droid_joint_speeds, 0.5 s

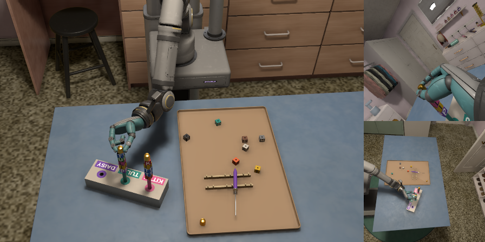R joints 4 35 -8 109 36 -55 72, 626 -185 1017, 100 -4 -4, -4 -100 1, 3, tips 11 29 104, 13 51 105, 6 37 55. Torso joints 515. Base. Camera 1356 -87 1852, -70 6 -71, 8 100 0

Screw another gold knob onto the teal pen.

[-0.15, 0.37, 0.09, -0.69, 0.98, -0.52, -0.66, 1.00, 0.000, 0.000, 0.000, 0.000, 0.000, 0.000, 0.000, 0.001, -0.003, 0.000, 0.000, 0.000, 0.000]
